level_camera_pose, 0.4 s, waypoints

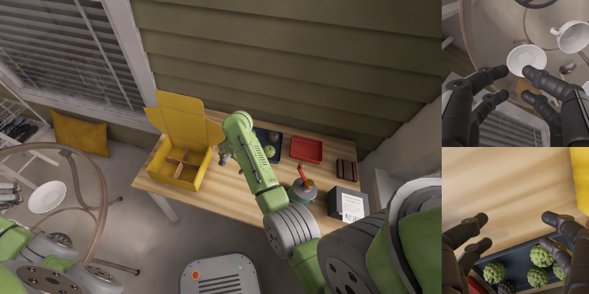R 59 691 395, 3 100 5, -78 -1 62, 66, tips 18 -41 147, 18 40 146, -18 41 146, -18 -40 146. L -669 597 209, -13 96 26, -90 0 -44, 16, tips 18 15 146, 18 -16 146, -18 -16 147, -18 16 147. Base. Camera 804, 0 82 57, 100 0 0
R515673349503600505422499562066t500500500i500500500m500500500r500500500 L333649302487596526410500456016t500500500i500500500m500500500r500500500 B500500500

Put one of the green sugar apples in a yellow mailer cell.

R520673349504600506425499566066
